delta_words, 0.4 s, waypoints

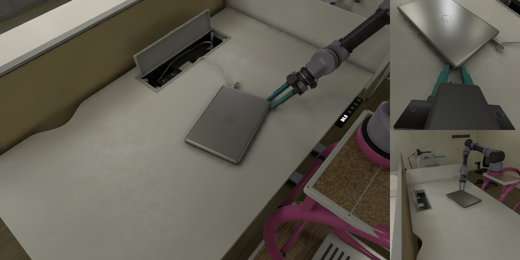R 286 907 842, -70 69 -19, -26 0 97, 29. Camera 922, -1 79 62, 100 2 0

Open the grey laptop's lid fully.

R left 3 up 1 near 2 ccw 1 close 2
